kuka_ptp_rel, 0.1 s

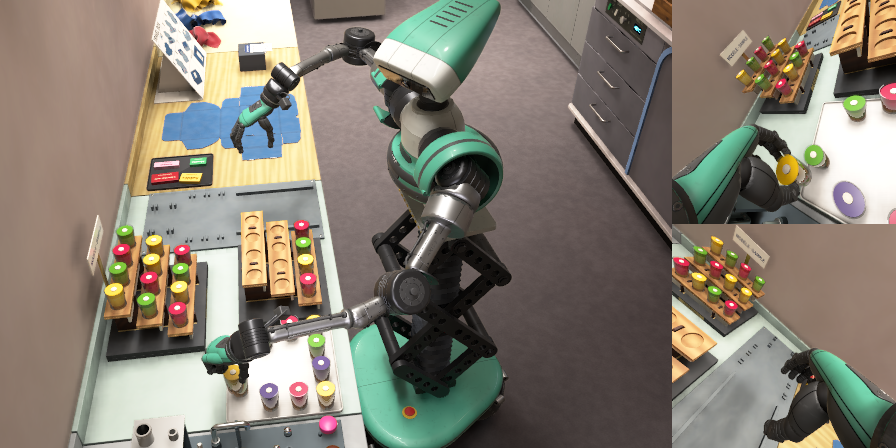R joints 90 86 -79 130 -112 70 -132, 439 -293 253, 0 0 -100, 100 -1 0, 69, tips 15 4 124, 21 89 126, 4 89 125, -13 89 122, -28 89 109. L joints 54 41 -21 53 75 -81 -61, 595 392 124, 0 -1 -100, -63 78 0, 38, tips 15 -20 125, 24 -73 125, 7 -73 125, -10 -41 60, -21 -40 54. Torso joints 298. Base. Camera 564 1362 1297, -16 -76 -63, -97 23 -2

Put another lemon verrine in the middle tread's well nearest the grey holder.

R: GRIP(69.5)
L: PTP_REL {A1 -0.71, A2 0.61, A3 0.30, A4 4.78, A5 0.21, A6 -1.35, A7 3.34}
L: GRIP(22.7)
L: SET_little({little_x -0.4, little_y -1.1, little_z -0.6})
